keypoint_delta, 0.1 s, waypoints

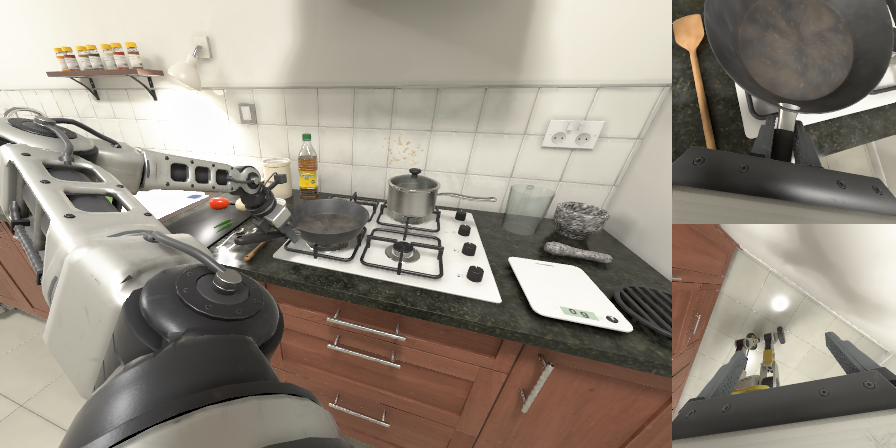R 450 139 -210, 0 100 0, 45 0 -89, 110. L -124 343 599, 36 86 37, 73 -1 -68, 24. Camera 423, 0 46 89, 100 0 0

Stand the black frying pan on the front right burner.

R500500500 L500500499482500519516500486
